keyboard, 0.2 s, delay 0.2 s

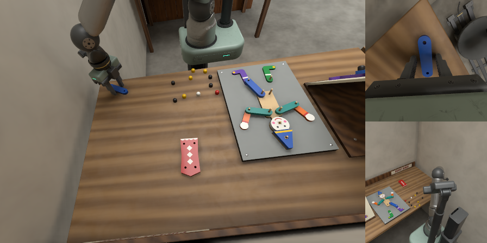R -319 503 473, 0 100 0, 43 0 90, 41. Camera 517, -8 86 51, 100 9 0

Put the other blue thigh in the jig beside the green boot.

> x40
